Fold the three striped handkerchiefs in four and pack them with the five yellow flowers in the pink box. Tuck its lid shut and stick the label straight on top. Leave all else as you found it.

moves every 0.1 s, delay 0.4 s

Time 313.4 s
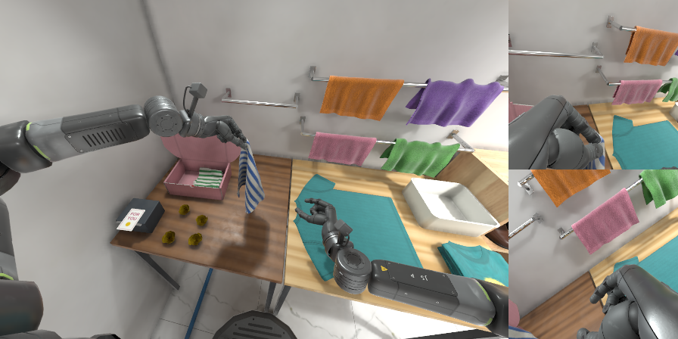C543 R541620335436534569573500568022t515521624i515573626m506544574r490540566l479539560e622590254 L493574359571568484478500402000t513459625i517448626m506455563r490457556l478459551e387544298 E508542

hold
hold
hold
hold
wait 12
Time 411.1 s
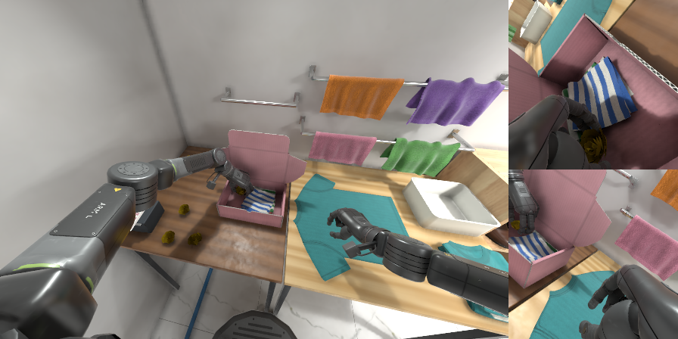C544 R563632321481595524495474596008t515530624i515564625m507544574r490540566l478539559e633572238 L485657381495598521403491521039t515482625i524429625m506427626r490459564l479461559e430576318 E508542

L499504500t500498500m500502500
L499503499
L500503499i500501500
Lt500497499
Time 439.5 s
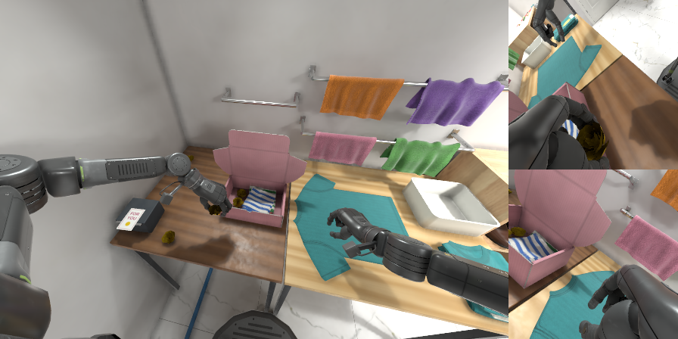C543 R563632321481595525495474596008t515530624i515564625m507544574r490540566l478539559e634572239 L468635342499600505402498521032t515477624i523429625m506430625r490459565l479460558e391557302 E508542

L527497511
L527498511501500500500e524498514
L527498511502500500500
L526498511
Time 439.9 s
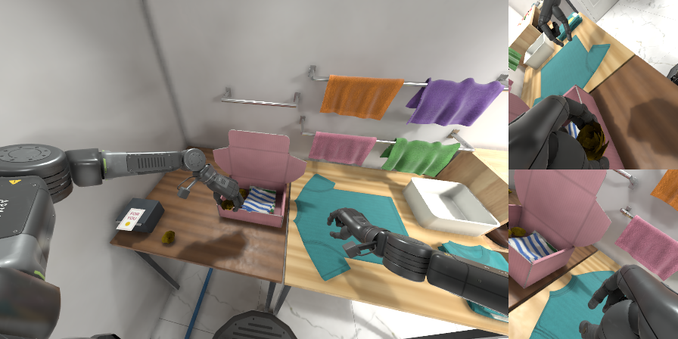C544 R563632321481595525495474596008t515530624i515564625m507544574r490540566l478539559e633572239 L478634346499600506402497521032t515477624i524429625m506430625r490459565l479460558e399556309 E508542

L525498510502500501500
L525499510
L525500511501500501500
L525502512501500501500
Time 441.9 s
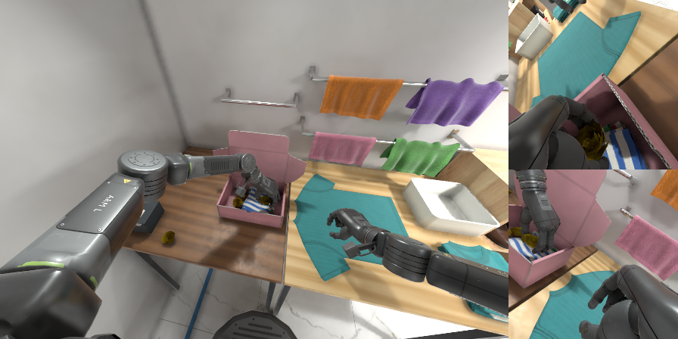C544 R563632321481595524495474596008t515530624i515564625m507544574r490540566l478539559e633572239 L512651362494599511403492521032t515477624i524429625m506430625r490459565l479460558e437570320 E508542

L498499499
L497498499
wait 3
L499500499
L499501499
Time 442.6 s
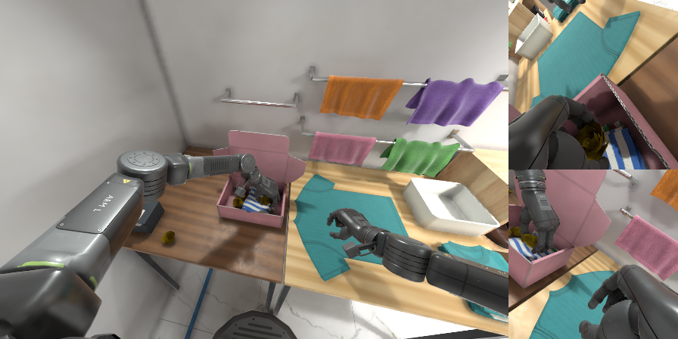C543 R563632321481595524495474596008t515530624i515564625m507544574r490540566l478539559e633572239 L512651362494599511403492521032t515477624i524429625m506430625r490459565l479460558e437570320 E508542

L499502499e502498501
L499503500
L498504500
L498505500
L498505500501500500500
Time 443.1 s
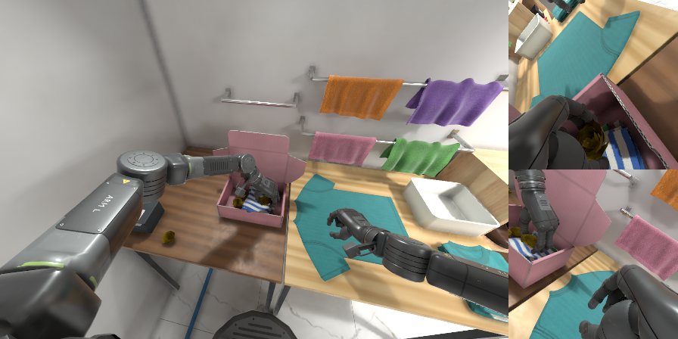C543 R563632321481595524495474596008t515530624i515564625m507544574r490540566l478539559e633572239 L512651362494599511403492521032t515477624i524429625m506430625r490459565l479460558e436570320 E508542

L498505500
L498505500
L498505500
L498504501
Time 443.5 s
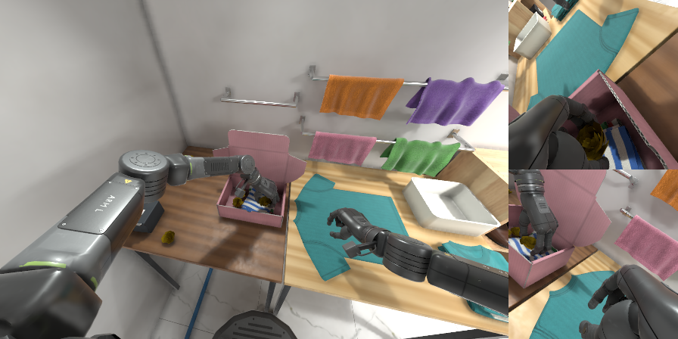C544 R563632321481595525495474596008t515530624i515564625m507544574r490540566l478539559e633572239 L511653362494599511403491521032t515477624i524429625m506430625r490459565l479460558e437570320 E508542

L499503501
L499502500
hold
hold
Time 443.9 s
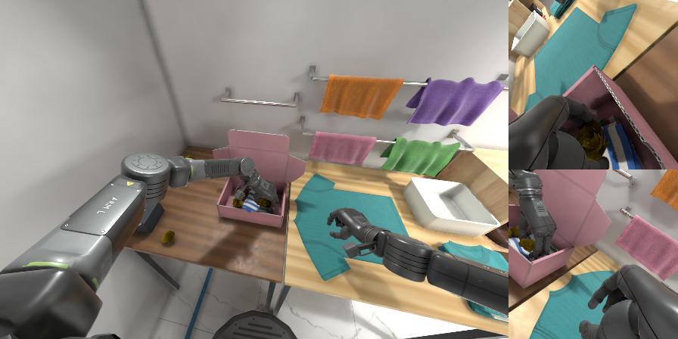C544 R563632321481595525495474596008t515530624i515564625m507544574r490540566l478539559e633572239 L511655362494599512403491521032t515477624i524429625m506430625r490459565l479460558e437572320 E508542

hold
Lt500501500m500499500
Lt500504500i500496500m500496500l500501501
Lt500508500i500492500m500491500r500501501
Lt500510500i500490500m500490500
Ll500500501
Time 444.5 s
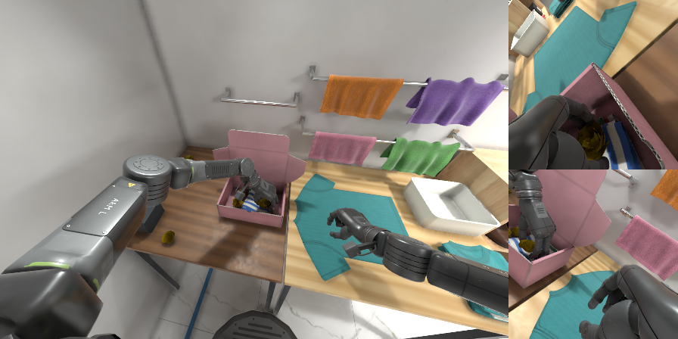C544 R563632321481595524495474596008t515530624i515564625m507544574r490540566l478539559e633572239 L511656363494599512403491521032t515477624i524429625m506430625r490459565l479460558e438573320 E508542

hold
hold
hold
hold
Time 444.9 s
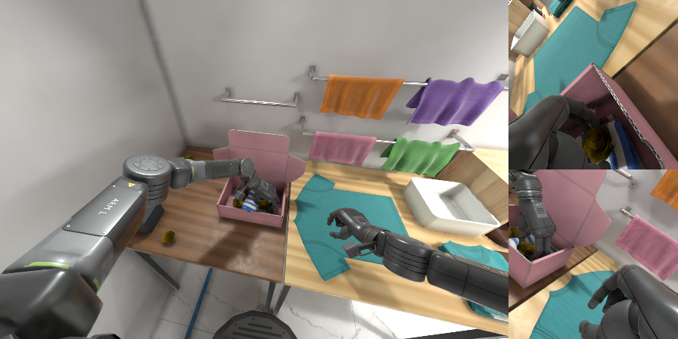C544 R563632321481595524495474596008t515530624i515564625m507544574r490540566l478539559e633572239 L511656363494599512403491521047t515484624i524422625m507422625r490460565l479461559e438573320 E508542

hold
L499494499
L499488499
L499481499
L498476498
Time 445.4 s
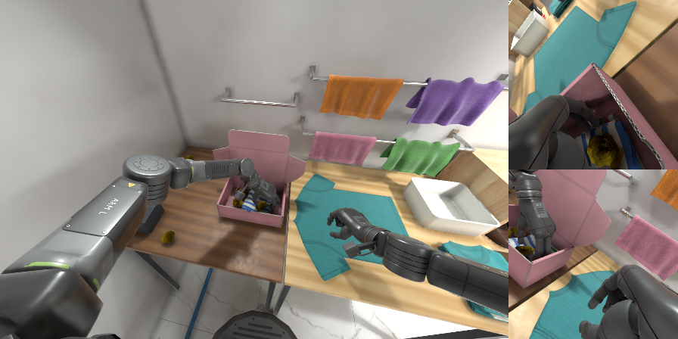C544 R563632321481595524495474596008t515530624i515564625m507544574r490540566l478539559e633572239 L511656363494599512403491521054t515488624i524419625m507419625r490460566l479461560e438573320 E508542

L497473497
L496472497e491480502
L494474496e488480500
L491476496e487482500
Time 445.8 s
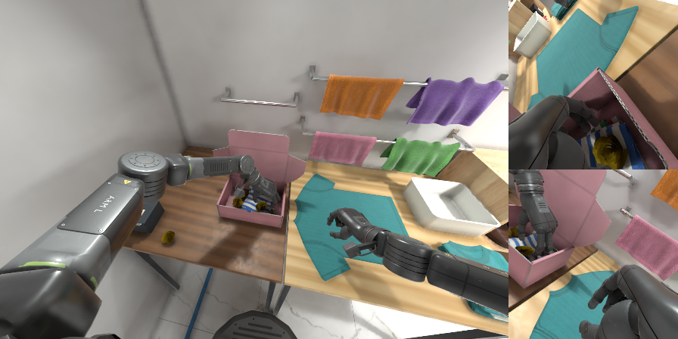C544 R563632321481595524495474596008t515530624i515564625m507544574r490540566l478539559e633572238 L511652363494599512403491521054t515488624i524419625m507419625r490460566l479461560e437570320 E508542

L490481495e487487499
L491485496e490489499
hold
hold
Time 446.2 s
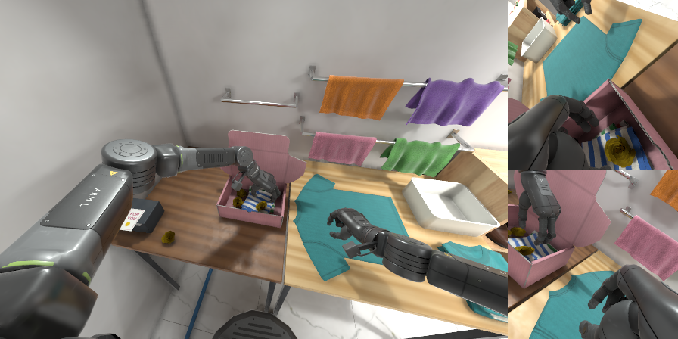C544 R563632321481595525495474596008t515530624i515564625m507544574r490540566l478539559e633572239 L509642362494599512403491521054t515488624i524419625m507419625r490460566l479461560e432563321 E508542

L499499499
hold
hold
L491497497500500499500t500504500i500496500m500496500
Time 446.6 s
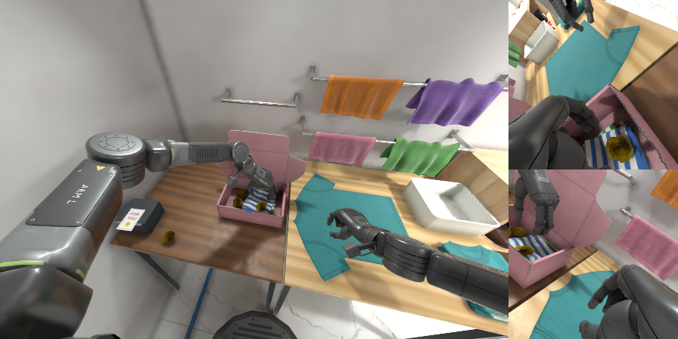C543 R563632321481595524495474596008t515530624i515564625m507544574r490540566l478539559e633572239 L507637361494599512403491521054t515488624i524419625m507419625r490460566l479461560e428559321 E508542

L481496495
L469495492499500499500
L461495489498500498500
L456496487498500498500e461497486
L454497486498500498500e460496483
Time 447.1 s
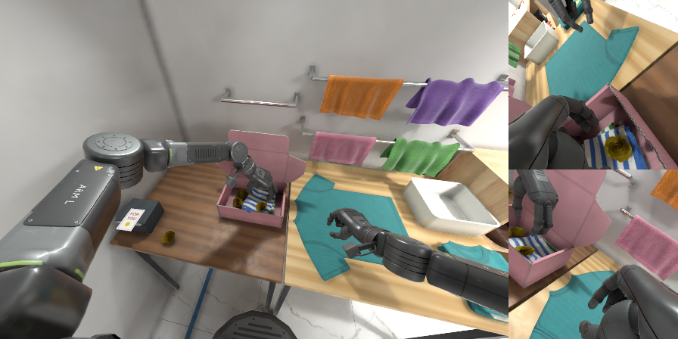C544 R562632321481595524495474596008t515530624i515564625m507544574r490540566l478539559e633572239 L505637360494599512403492521058t515490624i524417625m507417625r490460566l479461560e427559321 E508542

L454496486498500499500e463497482
L454497486497500499500e463500479
L454497486497500498500e465500478
L455499485
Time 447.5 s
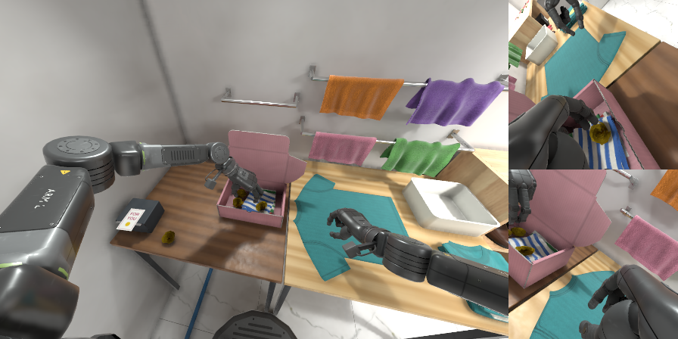C544 R563632321481595525495474596008t515530624i515564625m507544574r490540566l478539559e633572239 L490635356496599510402494521061t515492624i524415625m507415625r490460566l479461560e414558316 E508542

L456499485498500499500
L457499485498500499500
L457499485497499498500
L458499485
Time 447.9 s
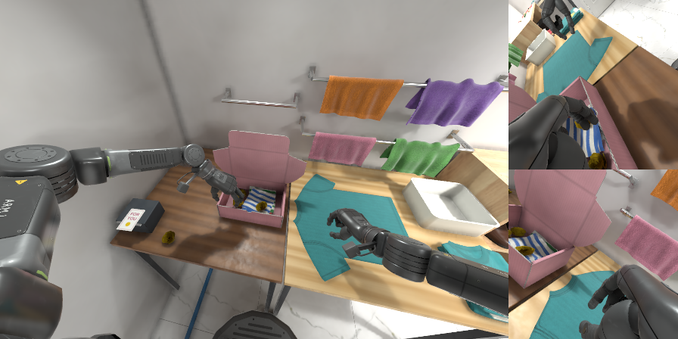C543 R563632321481595524495474596008t515530624i515564625m507544574r490540566l478539559e633572239 L472635351499600507402497521061t515492624i524415625m507415625r490460566l479461560e399557309 E508542

L459501485498500499500e477498474
L460504484e481498477
L460509484e482500476
L460514483e483503475
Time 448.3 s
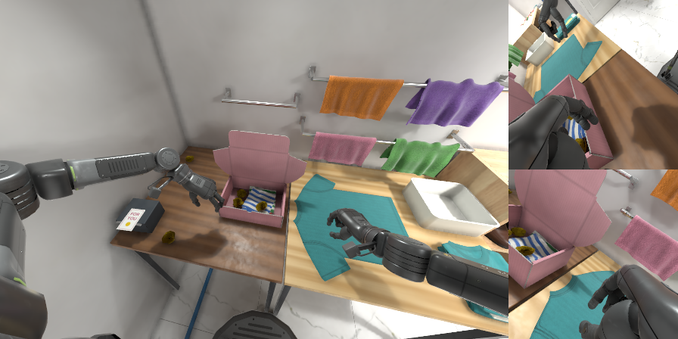C543 R563632321481595525495474596008t515530624i515564625m507544574r490540566l478539559e634572239 L455634345501600504402500521061t515492624i524415625m507415625r490460566l479461560e387558298 E508542

L461519484e486504478
L462522484
L464525484
L466524484
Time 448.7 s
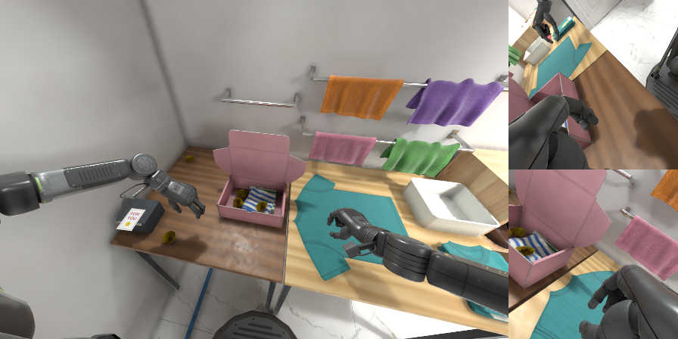C543 R563632321481595525495474596008t515530624i515564625m507544574r490540566l478539559e634572239 L439637339502600504402501521061t515492624i524415625m507415625r490460566l479461560e378558289 E508542

L473520487
L480515491
L491508495
L497502498
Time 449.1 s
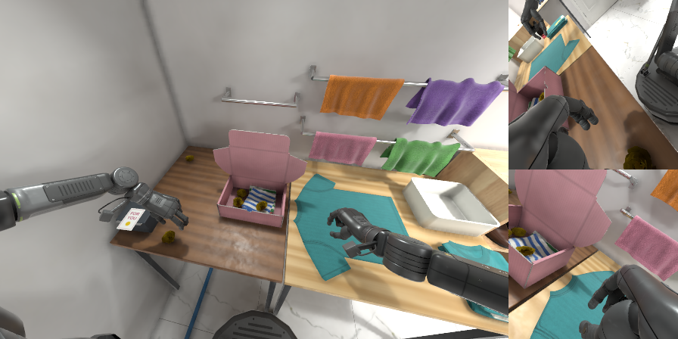C543 R563632321481595525495474596008t515530624i515564625m507544574r490540566l478539559e634572239 L424646333502600503402501521061t515492624i524415625m507415625r490460566l479461560e373559280 E508542

hold
hold
hold
hold
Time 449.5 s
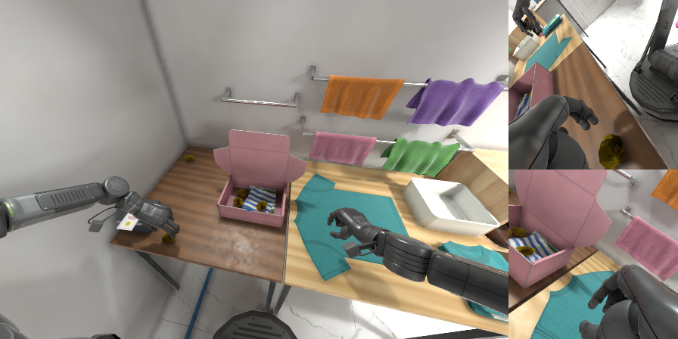C543 R563632321481595525495474596008t515530624i515564625m507544574r490540566l478539559e634572239 L418651330502600503402501521061t515492624i524415625m507415625r490460566l479461560e372561277 E508542

L502499501
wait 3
L500503500
L500506500
L500510500
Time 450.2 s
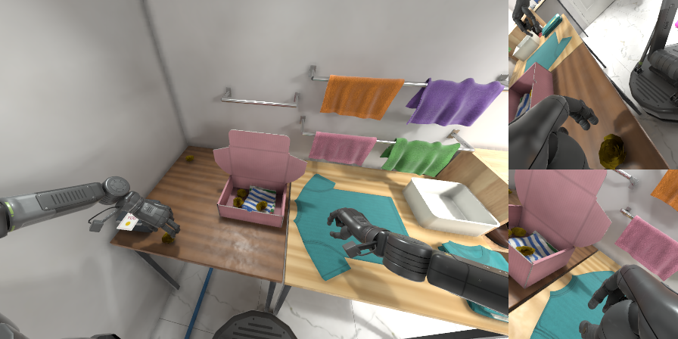C543 R563632321481595525495474596008t515530624i515564625m507544574r490540566l478539559e634572239 L418651330501600503402501521061t515492624i524415625m507415625r490460566l479461560e372561277 E508542

L500512501
L500515500
L500515500500500501500
L501515500
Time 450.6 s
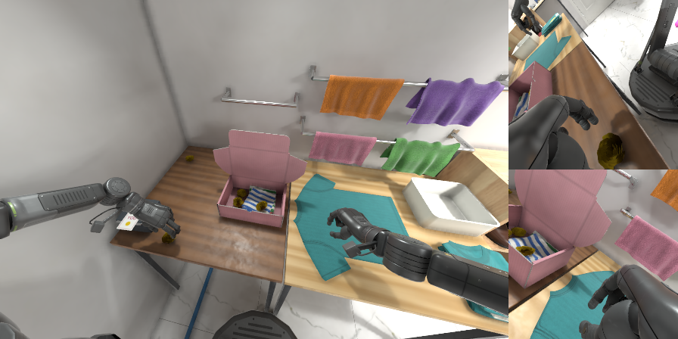C543 R563632321481595525495474596008t515530624i515564625m507544574r490540566l478539559e634572239 L418653330501600503402501521061t515492624i524415625m507415625r490460566l479461560e372561278 E508542

L501514501
L500512500e504503506
L500508500501500500500
L500504500
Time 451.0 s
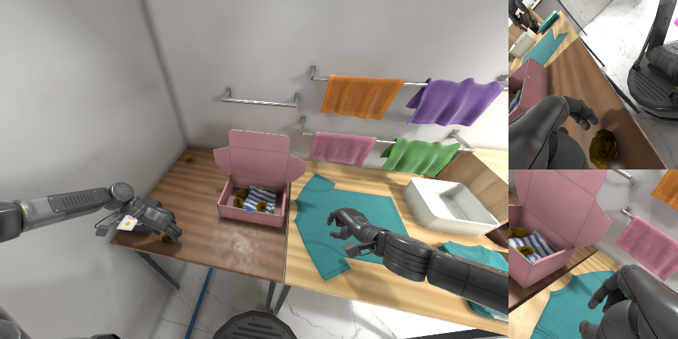C543 R563632321481595525495474596008t515530624i515564625m507544574r490540566l478539559e634572239 L418659330501600503402500521061t515492624i524415625m507415625r490460566l479461560e374564280 E508542

hold
hold
hold
Lt500493500i500506500m500505500
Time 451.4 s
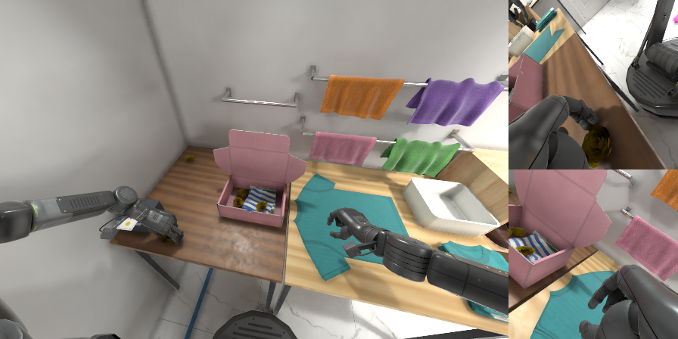C543 R563632321481595525495474596008t515530624i515564625m507544574r490540566l478539559e634572239 L418663331501600504402500521061t515492624i524415625m507415625r490460566l479461560e375566282 E508542

Lt500488500i500512500m500511500
Lt500489500i500511500m500512500
Lt500496500i500501500m500501500l500500499
Lt500495499i499501500m500501500r500500498l501500497
Lt500495499i499502500m500501500r500500497
Lr500500497l501500497
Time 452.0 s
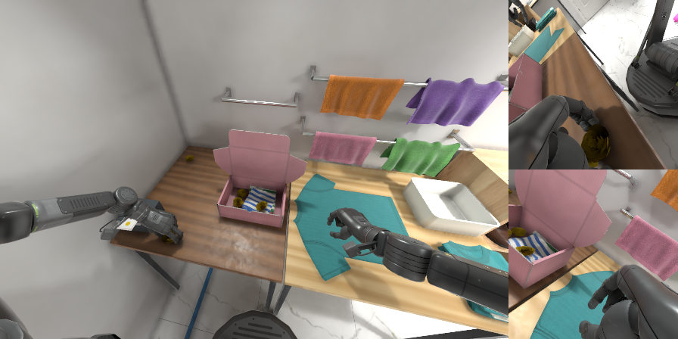C543 R563632321481595525495474596008t515530624i515564625m507544574r490540566l478539559e634572239 L417663331501600504402500521050t515486624i524421625m507420625r490460566l479461560e375566282 E508542

Lt500496500i500503500m500503500r500500497l500500498
Ll500499498
Lt500496500i500502500m500503500r500499498
Li500503500l500499498
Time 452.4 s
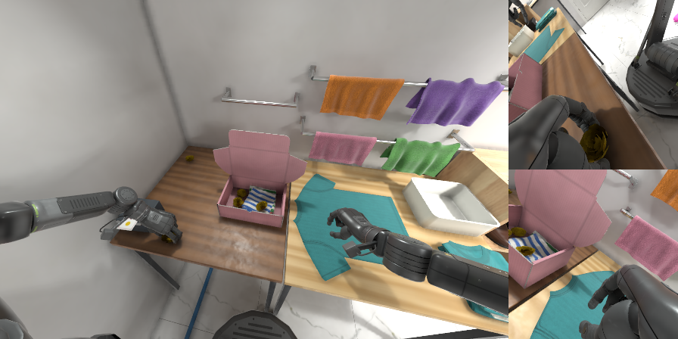C543 R563632321481595525495474596008t515530624i515564625m507544574r490540566l478539559e634572239 L417663331501600504402500521039t515479624i523425625m507424625r490460564l479461557e375566282 E508542

L501498500
L501494499t500498500r499499499l500499500
L501488499i500501500r499499500l500500501
L501482499t500499500r500500501l500501502
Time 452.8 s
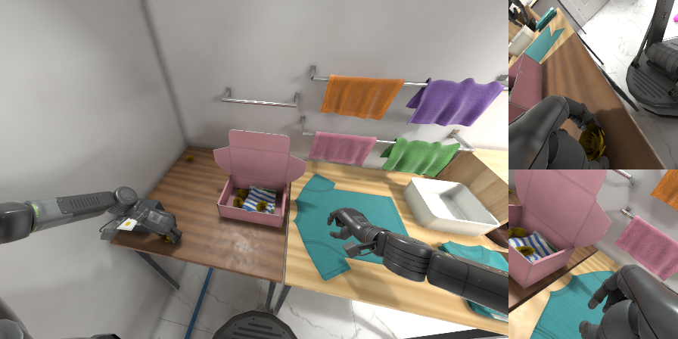C543 R563632321481595525495474596008t515530624i515564625m507544574r490540566l478539559e634572239 L417663331501600504402500521034t515476624i523428625m507426625r491460561l479460555e375566282 E508542

L502477500m500501500r500500502
L503474500499500500500t500499500r500500502l500501502
L504474500r500500502
L507475502t500499500i500500499r500500502l501500502
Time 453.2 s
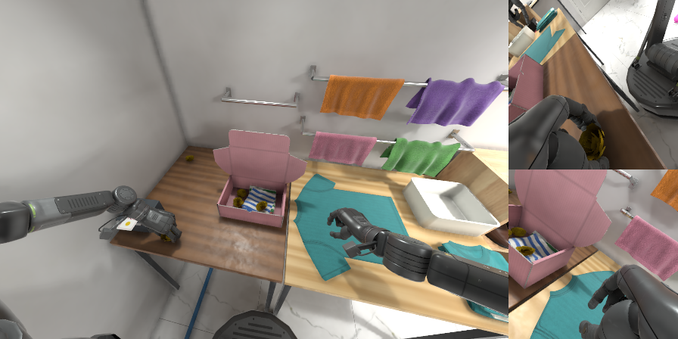C544 R563632321481595525495474596008t515530624i515564625m507544574r490540566l478539559e634572239 L418661330501600504402500521034t515477624i524429626m506427625r490459560l479459554e375565281 E508542

L512475504
L516475506
L519475508t500499500r500500501e502492505
L521478509e504492509
